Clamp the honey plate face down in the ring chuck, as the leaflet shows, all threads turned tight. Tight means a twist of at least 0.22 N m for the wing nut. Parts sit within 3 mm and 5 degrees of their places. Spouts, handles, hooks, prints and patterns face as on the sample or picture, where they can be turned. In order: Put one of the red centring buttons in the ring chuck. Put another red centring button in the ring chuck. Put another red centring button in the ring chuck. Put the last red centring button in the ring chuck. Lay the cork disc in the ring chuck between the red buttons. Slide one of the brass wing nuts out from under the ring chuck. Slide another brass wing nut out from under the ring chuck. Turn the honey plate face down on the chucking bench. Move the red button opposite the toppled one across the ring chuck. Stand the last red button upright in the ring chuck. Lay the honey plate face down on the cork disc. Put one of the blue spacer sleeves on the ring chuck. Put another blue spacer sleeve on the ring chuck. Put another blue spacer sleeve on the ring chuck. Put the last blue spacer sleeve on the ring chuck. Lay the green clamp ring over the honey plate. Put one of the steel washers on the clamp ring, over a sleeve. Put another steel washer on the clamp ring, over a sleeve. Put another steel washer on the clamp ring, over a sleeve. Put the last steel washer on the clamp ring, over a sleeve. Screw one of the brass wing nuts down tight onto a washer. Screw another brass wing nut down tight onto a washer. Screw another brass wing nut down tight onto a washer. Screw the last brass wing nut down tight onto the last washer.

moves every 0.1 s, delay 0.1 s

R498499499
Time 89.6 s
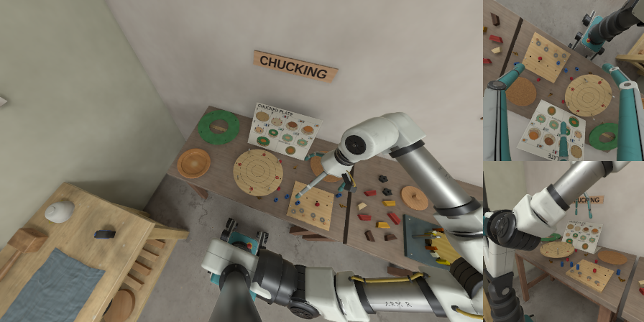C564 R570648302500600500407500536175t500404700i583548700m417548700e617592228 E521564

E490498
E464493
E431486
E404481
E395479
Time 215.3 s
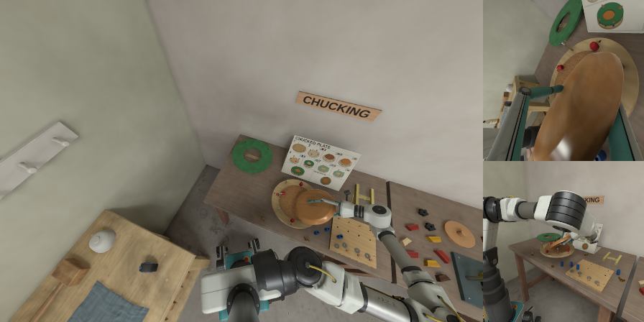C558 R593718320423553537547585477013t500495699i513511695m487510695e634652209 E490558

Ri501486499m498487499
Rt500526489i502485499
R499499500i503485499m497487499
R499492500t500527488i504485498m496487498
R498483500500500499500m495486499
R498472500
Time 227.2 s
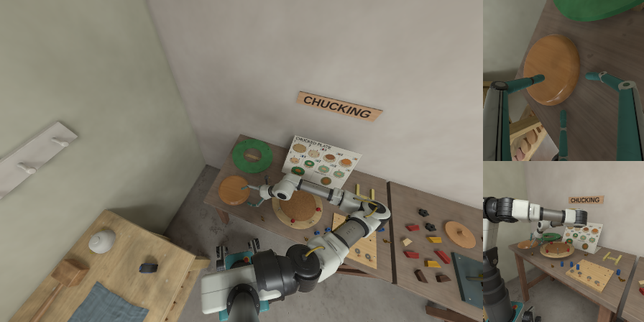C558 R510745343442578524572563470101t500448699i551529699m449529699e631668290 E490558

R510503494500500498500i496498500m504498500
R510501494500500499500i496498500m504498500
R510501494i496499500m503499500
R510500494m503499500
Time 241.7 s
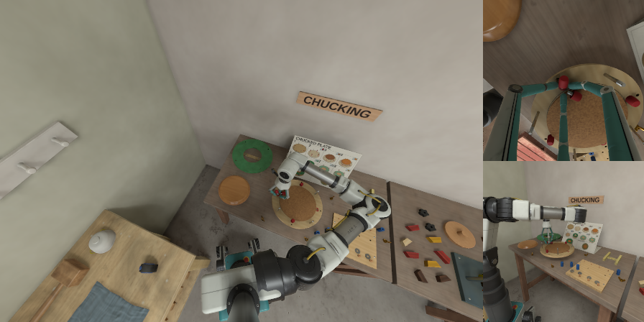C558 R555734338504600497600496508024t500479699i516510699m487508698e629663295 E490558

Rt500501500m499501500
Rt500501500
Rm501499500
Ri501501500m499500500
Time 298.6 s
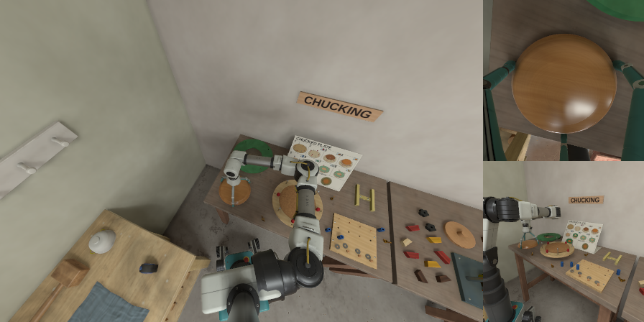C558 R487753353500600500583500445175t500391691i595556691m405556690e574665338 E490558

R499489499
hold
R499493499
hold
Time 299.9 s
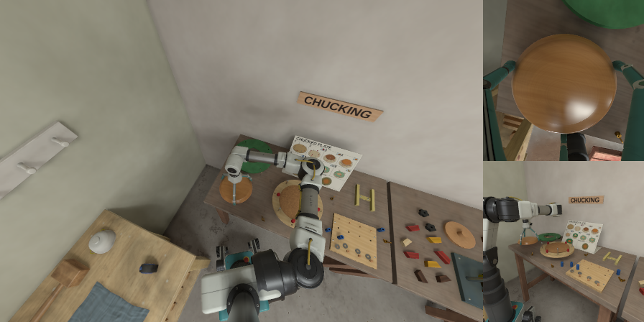C558 R490740352500600500583500445175t500391691i595556691m404556690e577659337 E490558

R521451491e524475491
R527454489
R535459488
R543465486
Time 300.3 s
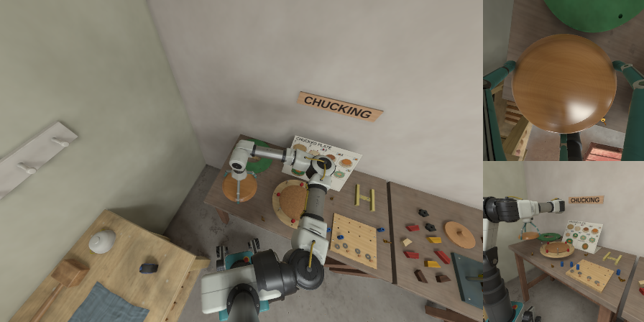C558 R497726349500600500583500445175t500391691i595556691m404556690e584652335 E490558

R551474484
R557482483
R561490482
R562494481
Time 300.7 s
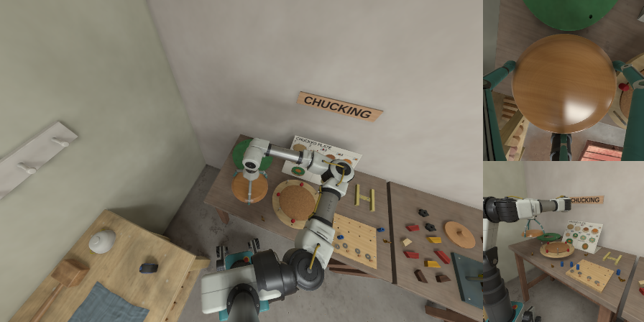C558 R513718345500600500583501445175t500391691i595556691m404556690e598648327 E490558

R562497482i467481510m534476511
R562498481e553503449
R562498482e551503445
R562498482e549505441
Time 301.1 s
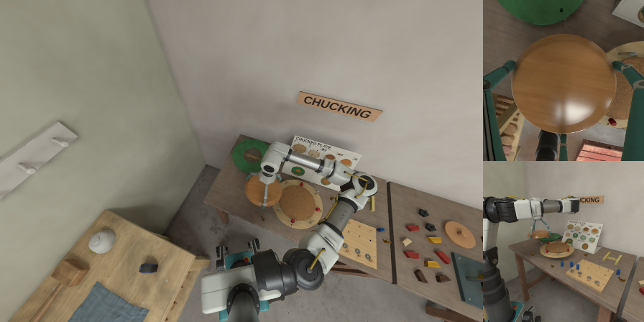C558 R533718340500600500583501445175t500391691i594556691m404555690e615649313 E490558

R562498482e545506438
R562499482e542506435
R562498482
R562498481
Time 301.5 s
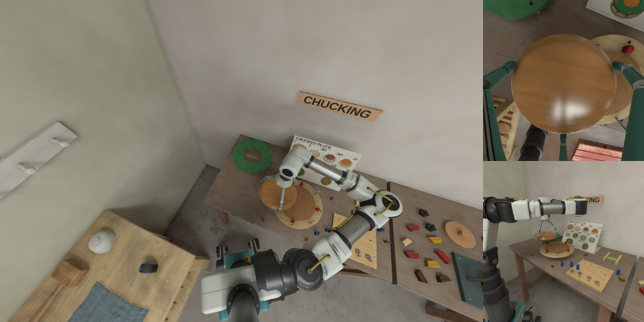C558 R552718334499600500583501445175t500391691i594556691m404555690e629651295 E490558

R561498482t499527509i469481511m536478512
R560498482
R553500484
R544503486
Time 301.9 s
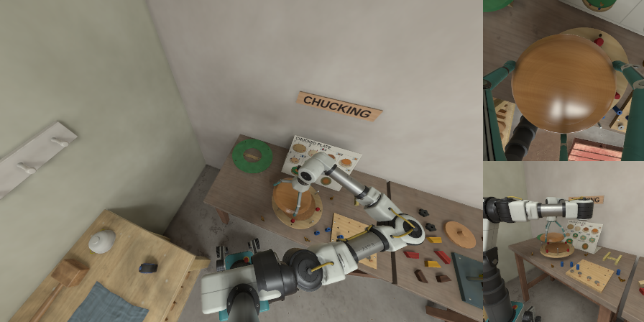C558 R572718329499600500583501445175t500391691i595556691m404556690e638653274 E490558

R529510491
R515516495t499527508m535476511
R506522498t499527508
R501523499t499527508
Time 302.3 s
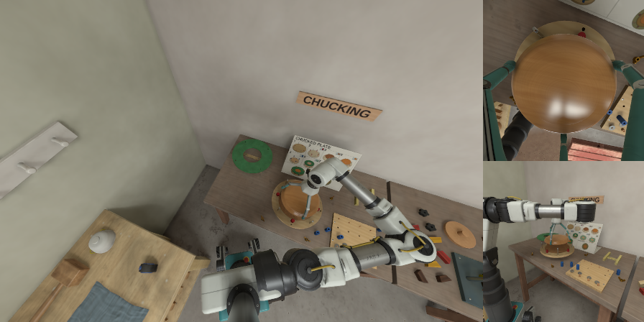C558 R581721327500600500583500445175t500391691i595556691m404556690e641654262 E490558

R499523498t499527509
R499520499t499527509
R499514498t499527509
Rt499527508i468482510
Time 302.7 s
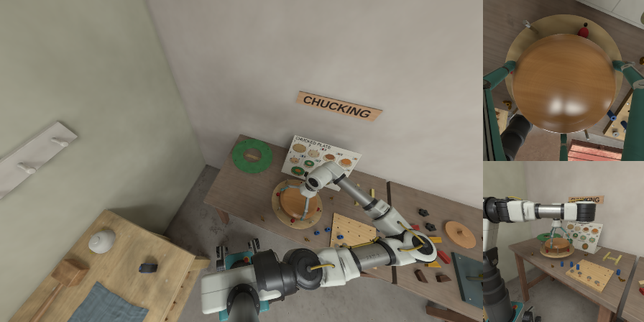C558 R581729327500600500583500445175t500391691i595556691m404556690e641655261 E490558

Rt499527508
Rt499527509
Rt499526509
Rt498526509
Rt498527509
Rt498527508
Rt498527508i469482510
Rt498527509m536477512
Rt498527509
R498497499t498527509
Rt498527509
Rt498527508
Rt498527508
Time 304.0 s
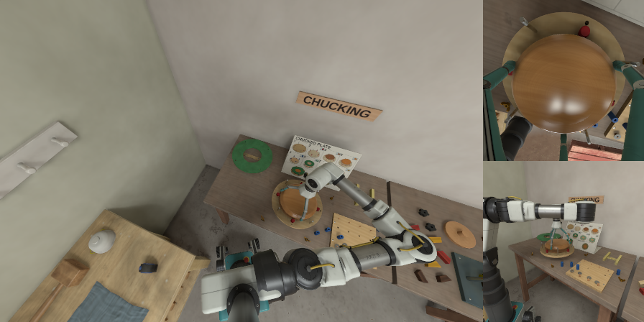C558 R581730327500600500583500445175t500391691i595556691m404556690e641655261 E490558

Rt498527509
Rt498527509
Rt498527509
R499499499t498527509
R499501499t498527509
R499503500t498527509
R499504500t498527508
R499504499t498527508
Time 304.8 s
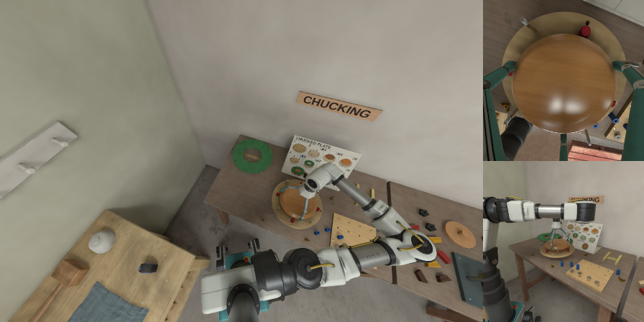C558 R581731327500600500583500445175t500392691i595556691m404556690e641655261 E490558

R499504499t498527509
R499504498t498527509
R499505499t498527509
R499505499t498527508
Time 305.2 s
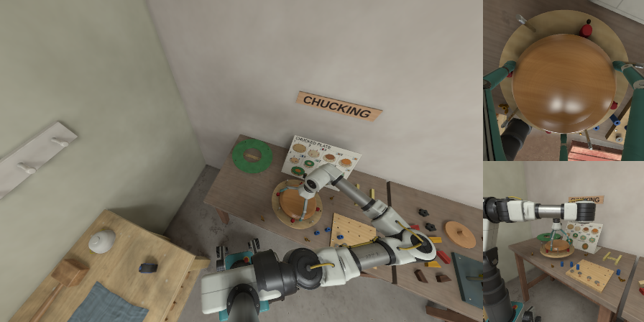C558 R581733327500600500583500445175t500392691i595556691m404556690e641655262 E490558

R499505499t498527508
R499504499t498527509
R499504499t498527509
R499503499t497527509
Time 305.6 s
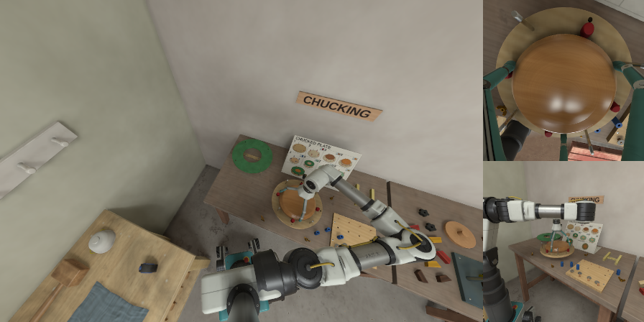C558 R581736327500600500583500445175t500392691i595556691m404556690e641655262 E490558

Rt497527508i470482510
Rt497527509
Rt497527509
Rt497527509
Rt497527509
Rt497527509
R499500498t499513505i485491506m518488508
Rt500501500i500501500m500501500
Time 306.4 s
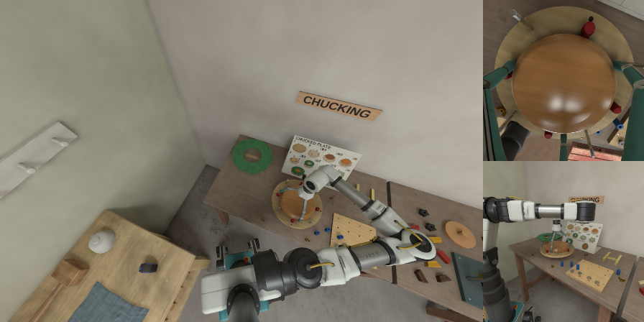C558 R581736327500600500583500445175t500391691i595556691m404556690e641655262 E490558

Rt500499499i501501499m499500499
Rt500499499i501501499m499500499
R499499499t500498498i501500498m499500498
Rt500498498i502501498m498501498
Rt500497498i503501498m497502497
Ri503501498
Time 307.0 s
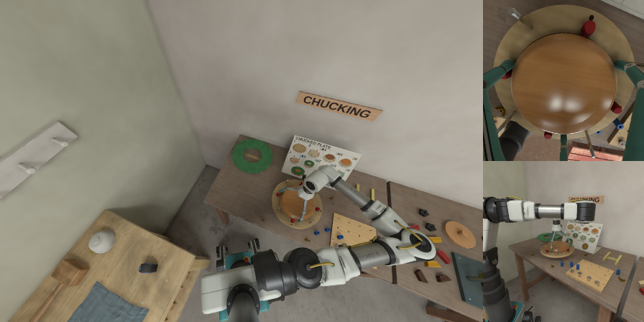C558 R581737327500600500583500445175t500388688i597558688m402557688e641655262 E490558

Rt500498499m498501498
Rt500498499
Rt500498499i501500499
Rm500499500
hold
Rt500499500
hold
R499494499
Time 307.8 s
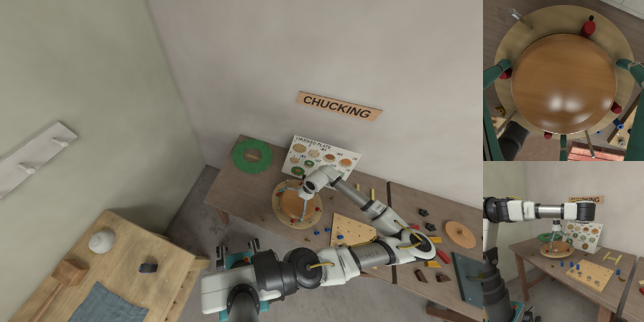C558 R581737327500600500583500445175t500383686i601559686m399558685e641655262 E490558

R499486499
R499477499
R499469499
R499466499
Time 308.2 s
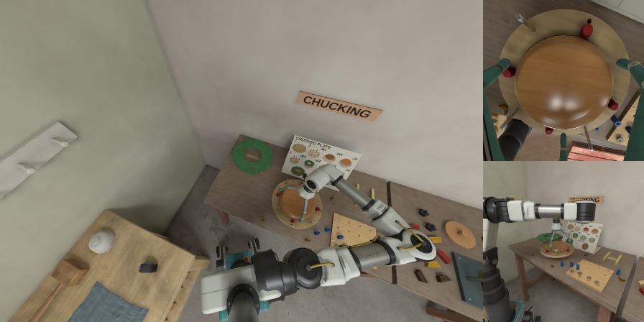C558 R581733327500600500583500445175t500383686i601559686m399558685e641655262 E490558

R499468499
R499476499
R499486498
hold
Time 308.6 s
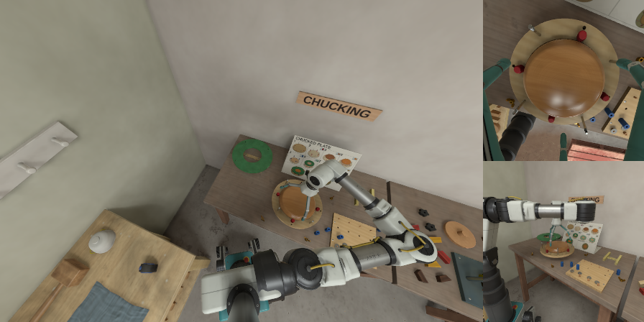C558 R581724327500600500583500445175t500383686i601559686m399558685e641654262 E490558

hold
R499498499
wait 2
Rt500501501i499499501m501500501
Rt500506505i495497505m505497505
Rt500513509i489493510m511494510
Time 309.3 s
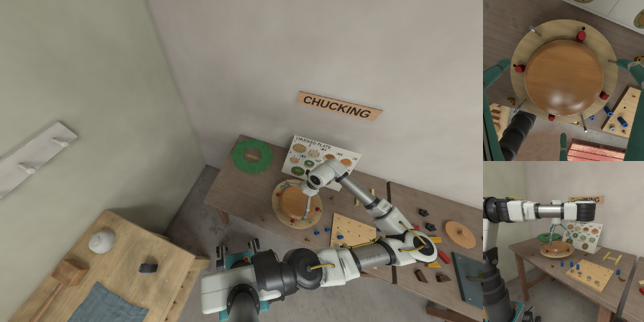C558 R581723327500600500583500445175t500384687i601558686m399558686e641654262 E490558

Rt500517511i485491512m515491512
Rt500514509i487492510m513492510
Ri492495505
hold
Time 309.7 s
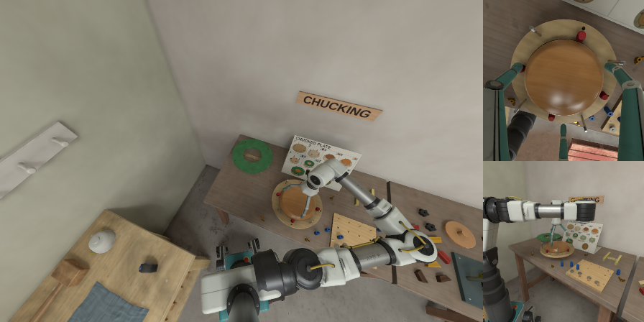C558 R581723327500600500583500445175t500402699i586549699m414549698e641654262 E490558

Rt500501500
hold
R499495499t500506500i495497500m505497500
R499489499t500511500i490495500m510495500
R499484499t500511500i490494500m510495500
R499482499t500511500i490494500m509495500
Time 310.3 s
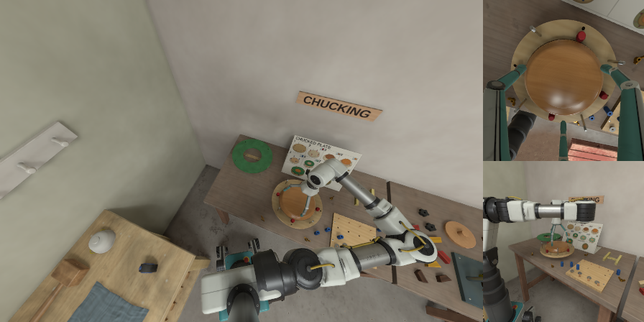C558 R581722327500600500583500445168t500410700i578545700m422545700e641654262 E490558

R499484499t500511500i490494500m509495500
Rt500511500i490494500m509495500
Rt500511500i490494500m509495500
Rt500511500i490494500m509495500
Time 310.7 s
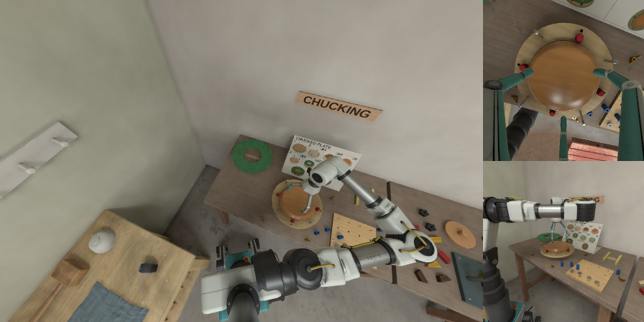C558 R582717327500600500583500445139t500424700i565537700m434538700e641654262 E490558

Rt500511500i490494500m509495500
Rt500511500i490494500m509495500
Rt500511500i490494500m509494500
Rt500511500i490494500m509494500
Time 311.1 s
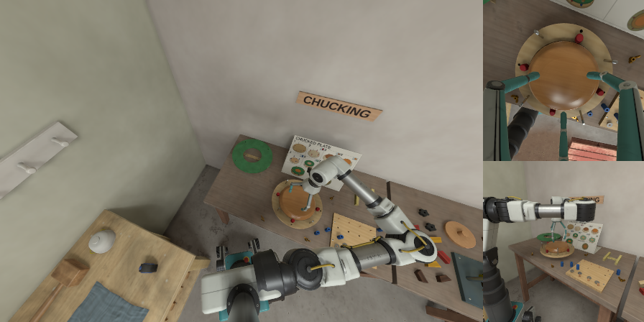C558 R582717327500600500583500445111t500438700i553530700m445532700e641654262 E490558

Rt500511500i489494500m509494500 B497499491
Rt500511500i489494500m510495500 B493497475
Rt500512500i489494500m510495500 B487495458
Rt500512500i489494500m510494500 B483493444
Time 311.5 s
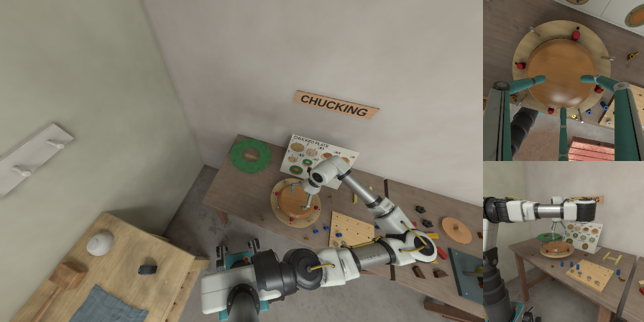C558 R582717327500600500583500445083t500453700i539522700m456525700e642654261 E490558

Rt500512500i489494500m510494500 B480492437
Rt500513500i489494500m511494500 B480492436
Rt500511500i495497500m511494500 B482493443
Rt500506500i495497500m510494500 B486495455
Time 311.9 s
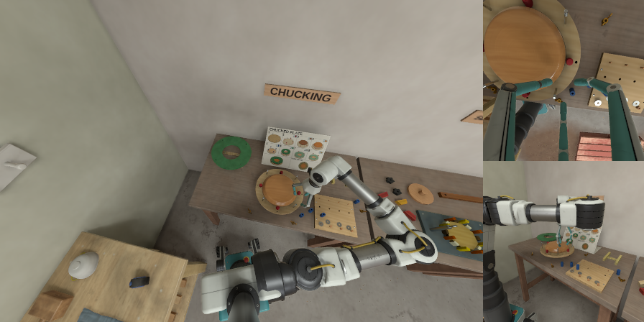C558 R582717327500600500583500445053t500468700i526515700m469518700e641654262 E490558

Rt500505499i494497499m505497499 B492497473
Rt500513496i483490495m514492495
Rt500501500i499500500m502499500
Ri504502501
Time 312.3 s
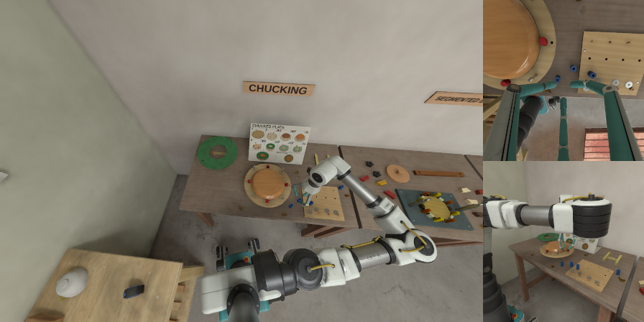C558 R580717327500600500583500445030t500479699i517510698m480512699e640654263 E490558

hold
hold
Rt500499500
hold
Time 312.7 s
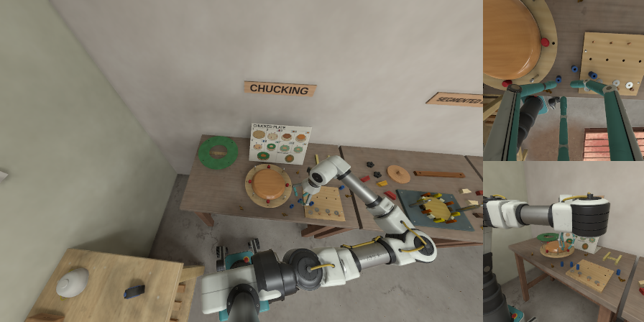C558 R581717327500600500583500445035t500476700i520512699m480512700e641654262 E490558

hold
R498497498500494500500
R497497497500487500500
R494504496500477500500
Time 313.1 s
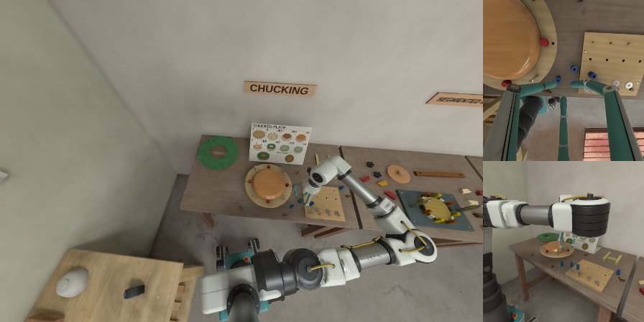C558 R582717327500600500584500445035t500476700i521512699m480512700e641654262 E490558

R493514495500469500500
R492522494500464500500
R492525494501462500500
R492526494501461500500
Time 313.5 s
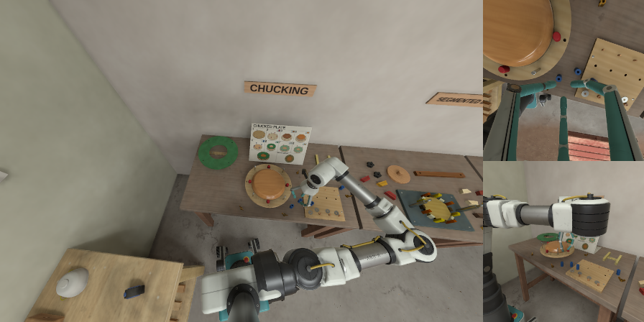C558 R580720326500600500596500472035t500476700i521512699m480512700e641654262 E490558

R491525493501462500500
R492523494500466500500
R493518495500472500500m499500500
R495512496500482500500
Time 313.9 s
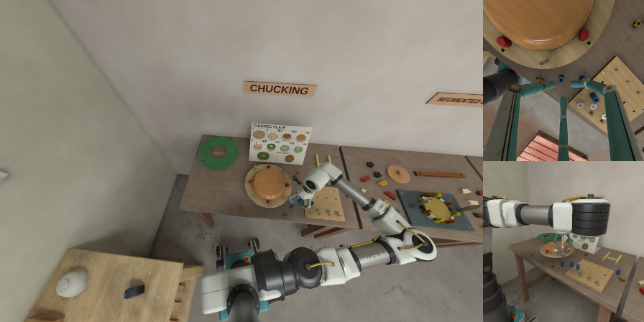C558 R578729324500600500599500512035t500476700i521512699m480512700e641654262 E490558

hold
hold
R499499499500499500500
hold
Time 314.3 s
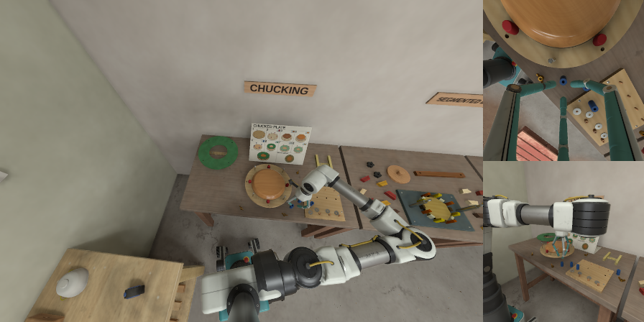C558 R577732324500600500596500528036t500476700i521512699m479512700e641654263 E490558

hold
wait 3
R499506499
R499514499
R499522499
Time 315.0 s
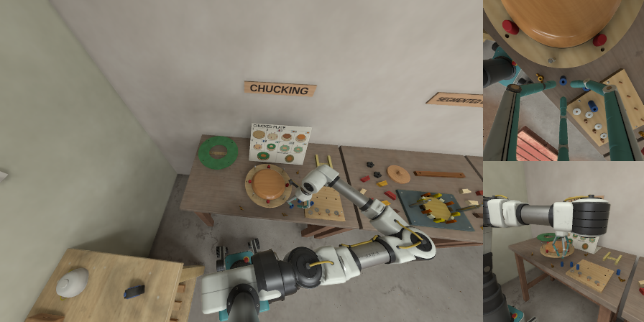C558 R577732324500600500596500528036t500476700i521512699m479512700e641654263 E490558

R499526499
R499527499
R499526498
R499523499
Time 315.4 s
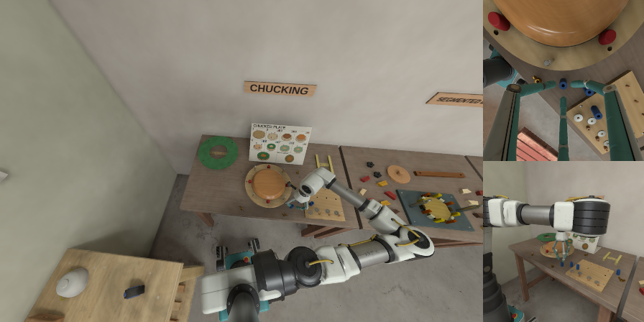C558 R577740324500600500596500528036t500476700i521512699m479512700e641655264 E490558

R499519499
R499512499
hold
hold
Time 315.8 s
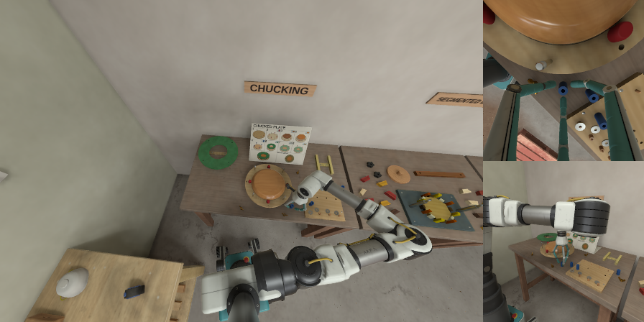C558 R577747324500600500596500528036t500476700i521512699m479512700e640655265 E490558

Rt500503500i498499501m503498500
Rt500509500i493496501m508496500
Rt500502499i499499499m502499499
Rt500507498i492495497m508496497
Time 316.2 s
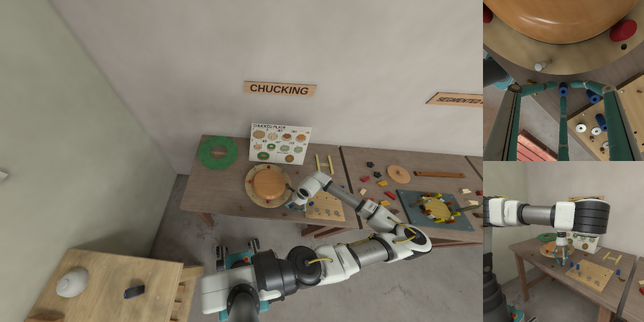C558 R577747324500600500596500528030t500479700i519511700m482510700e640655265 E490558

Rt500503500i497498500m502499500
Rt500503501i497499501m503499501
Rt500498501i501501501m499501501
Rt500504498i494497497m506496497
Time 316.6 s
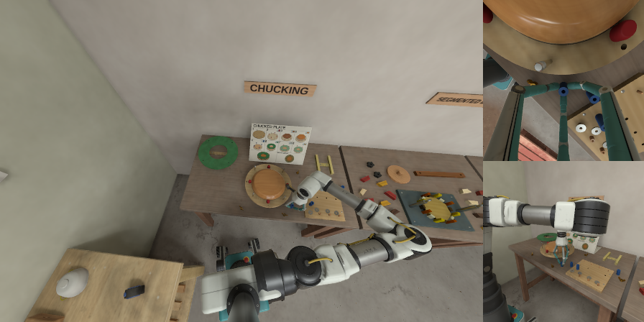C558 R577747324500600500596500528020t500484699i514508699m486508699e640655265 E490558

Rt500510496i487492494m513492494
Rt500516495i481489493m519489493
hold
hold
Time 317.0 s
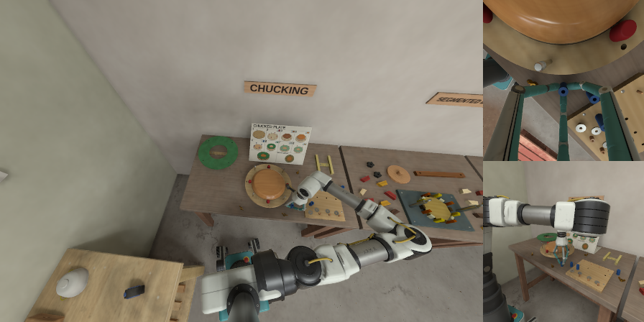C558 R577747324500600500596500528016t500486698i512507698m488507698e640655265 E490558

Rt500513496i482490493m518490493
hold
hold
R499489499
R499477499
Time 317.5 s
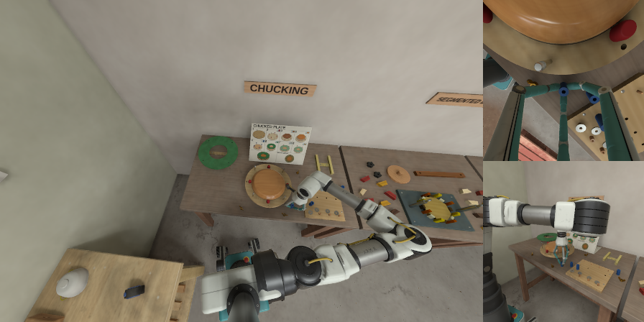C558 R577747324500600500596500528015t500487698i512507699m488507699e640655265 E490558

R499461499
R498448499
R494436503500503500500
R487430510500507500500
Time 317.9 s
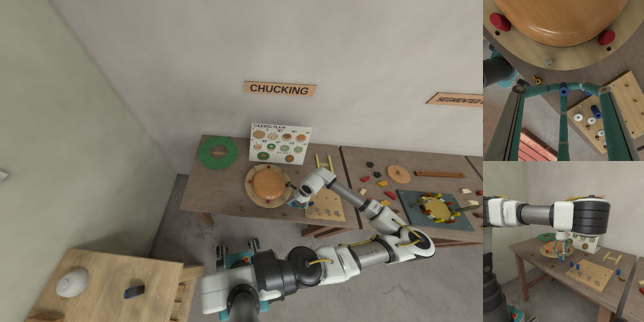C558 R576736324500600500596500528015t500487698i512507699m488507699e641654263 E490558

R473436524500516500500
R459447538500524500500e482496565
R448462549499531500500e472494580
R442472554500534500500e463490583
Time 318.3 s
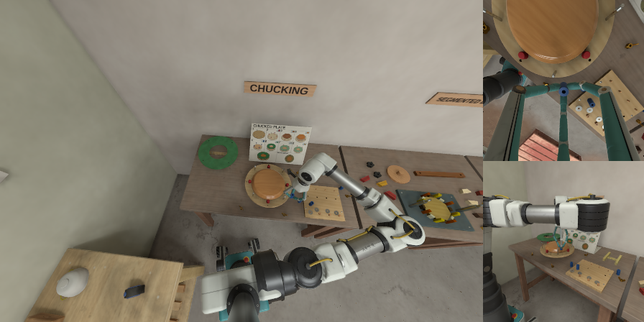C558 R568717332500600500599500511015t500487698i512507699m488507699e638654274 E490558

R439479556500536500500t500512496i481490492m519490492e459491579
R439482557501537499500e455490573
R438483558500538500500e449490569
R438483558500538500500e447489562
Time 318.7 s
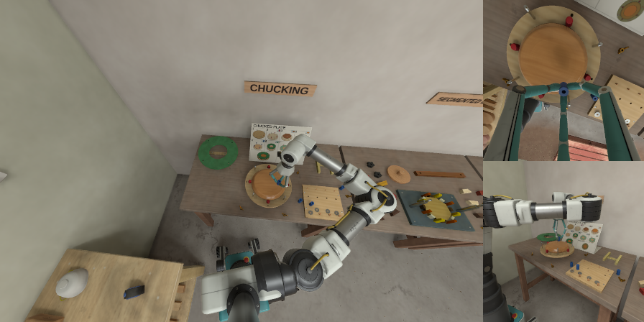C558 R550710349500600500596500472015t500486698i512507699m488507699e626650300 E490558

R438483557501537500500
R439485556501537500500
R444492552501534500500
R451500545501530500500
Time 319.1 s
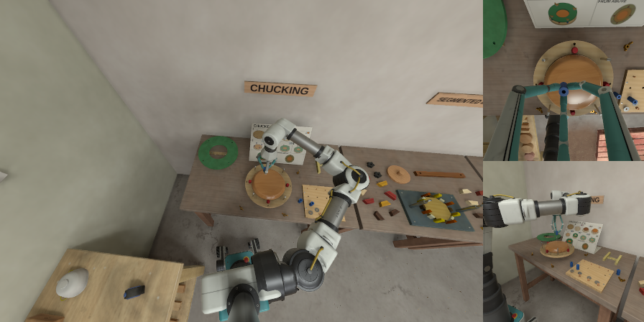C558 R531705368500600499577499437015t500486698i512507699m488507699e608647320 E490558

R465510531501521500500
R478515518502513500500
R490513508
hold
